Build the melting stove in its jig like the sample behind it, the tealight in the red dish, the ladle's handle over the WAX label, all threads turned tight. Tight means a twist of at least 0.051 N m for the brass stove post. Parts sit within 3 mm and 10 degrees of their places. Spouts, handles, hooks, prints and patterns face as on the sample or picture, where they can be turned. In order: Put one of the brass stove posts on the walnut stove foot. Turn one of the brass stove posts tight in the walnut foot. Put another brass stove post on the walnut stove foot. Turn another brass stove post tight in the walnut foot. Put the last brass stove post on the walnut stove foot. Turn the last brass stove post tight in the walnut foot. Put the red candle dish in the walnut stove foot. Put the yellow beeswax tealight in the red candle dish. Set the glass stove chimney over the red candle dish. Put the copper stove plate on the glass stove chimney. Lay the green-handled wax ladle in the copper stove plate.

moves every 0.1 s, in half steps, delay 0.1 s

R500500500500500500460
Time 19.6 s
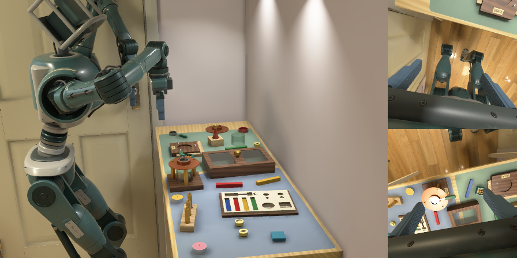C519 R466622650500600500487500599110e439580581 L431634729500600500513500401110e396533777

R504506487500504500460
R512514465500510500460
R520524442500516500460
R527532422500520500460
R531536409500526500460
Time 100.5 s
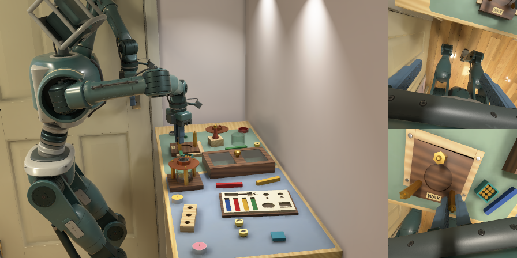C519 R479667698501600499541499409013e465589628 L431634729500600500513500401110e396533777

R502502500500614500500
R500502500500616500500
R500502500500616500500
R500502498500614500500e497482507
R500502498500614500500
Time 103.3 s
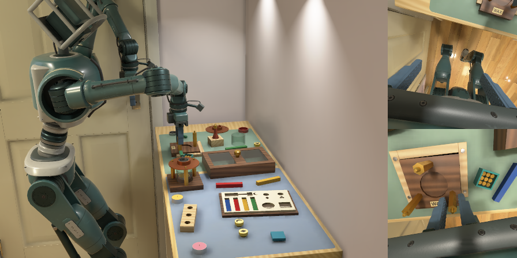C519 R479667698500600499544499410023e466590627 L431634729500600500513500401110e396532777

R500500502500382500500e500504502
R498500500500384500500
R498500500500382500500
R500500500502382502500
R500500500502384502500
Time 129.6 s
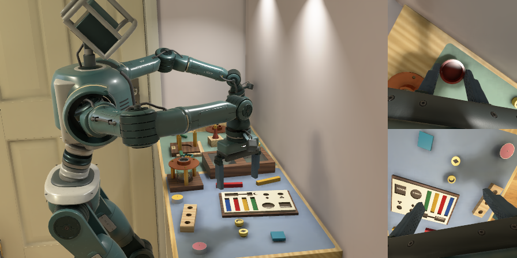C519 R525646561500600500416500446110e464589516 L547666760520597512546501411045e462593752

L470400476499484502500
L443434454500480500500
L420470434500476500500
L410492425499474502500
L408498422499472502500
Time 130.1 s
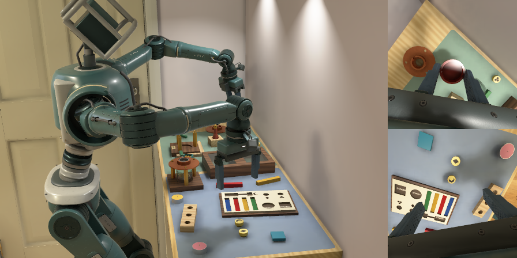C519 R525646561500600500416500446110e464589516 L533648748518597515560501420045e449582759

L407502422498472499500
L406504424498474499500
L406504424499474502500
L408502422499474502500
L412502424498474501500
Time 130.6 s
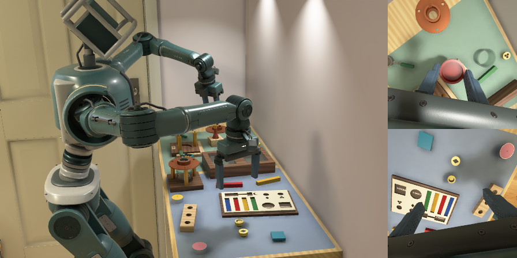C519 R525646561500600500416500446110e464589516 L505648726514597519580501439045e441580763

L415502429498476501500
L423504437499478502500
L433506444499482502500
L449514455499486502500
L464522468499488502500e520494489
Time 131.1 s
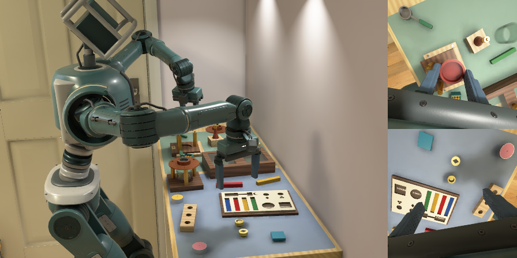C519 R525646561500600500416500446110e464589516 L486650710510597521589501455045e443578761

L480526482498490501500e516496490
L492522491498494499500
L497514497500498500500
hold
hold
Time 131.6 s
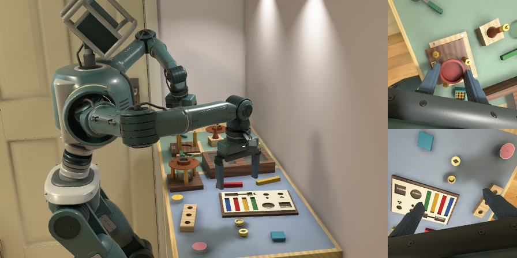C519 R525646561500600500416500446110e464589516 L483654707509597521592501460045e446578760

hold
L498520501
L496544501499502502500
L496558501
L498560499500502500500e518542501
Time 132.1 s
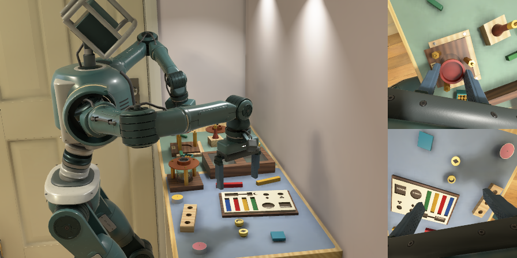C519 R525646561500600500416500446110e464589516 L482664707508597521591501459045e448582759

L498554499e516542503
L500546500
L500534500
L500524500
L500512500
